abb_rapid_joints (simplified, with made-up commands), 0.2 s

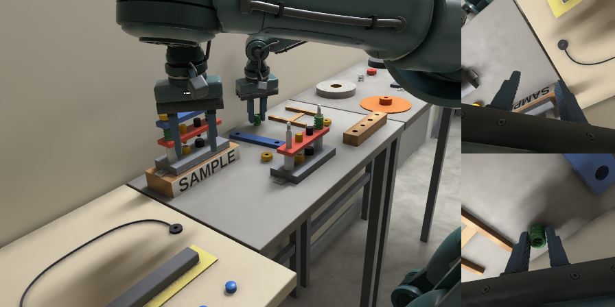R joints 84 10 -110 47 -88 68 -111, 621 -125 24, 12 -7 -99, 50 86 0, 24. L joints 116 58 -124 109 -81 75 1, 430 289 152, 0 0 -100, 71 71 0, 51. Torso joints 441. Base. Camera -59 717 456, 61 -65 -45, -75 -66 -7
T_ROB_R: MoveAbsJ [83.7,9.6,-109.8,46.7,-87.9,67.9,-110.6], v10, fine, tool0;
T_ROB_R: g_MoveTo 24.0;
T_ROB_L: MoveAbsJ [115.8,58.3,-123.6,109.5,-81.1,75.4,1.0], v10, fine, tool0;
T_ROB_L: g_MoveTo 51.5;
Set_torso [441.2];
Set_base [0.0,0.0,0.0];

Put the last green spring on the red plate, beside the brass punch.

T_ROB_R: g_MoveTo 0.0;
